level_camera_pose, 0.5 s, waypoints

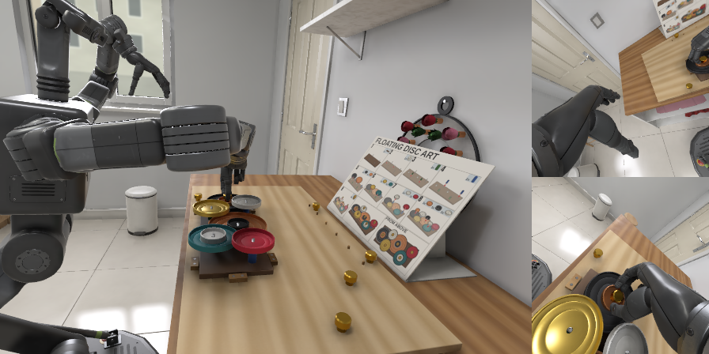R -98 296 827, 0 100 -1, -22 0 98, 30, tips 15 24 125, 23 69 125, 7 69 125, -10 40 66, -21 39 60. L -413 24 1061, 0 100 0, -89 0 -46, 96, tips 15 12 123, 21 -106 124, 4 -106 125, -13 -107 122, -28 -104 102. Base. Camera 372, 2 27 96, 100 -7 0
R476574457500600499478500598030t500500500i500500500m500500500r500500500l500500500 L397506515500600500411500454096t500500500i500500500m500500500r500500500l500500500 B500500500

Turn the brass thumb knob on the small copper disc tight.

R476574457500600500405500532029t501500499
